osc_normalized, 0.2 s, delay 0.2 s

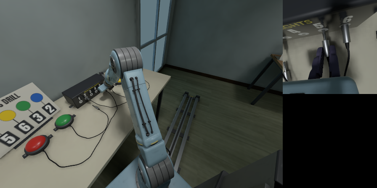R 668 -107 48, 58 16 -80, 28 -96 1, 13. Base. Camera 2 127 557, 56 -51 -65, -68 -73 0

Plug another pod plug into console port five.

[0.052, 0.018, -0.003, 0.000, 0.000, 0.000, 1.00, 0.000, 0.000, 0.000]
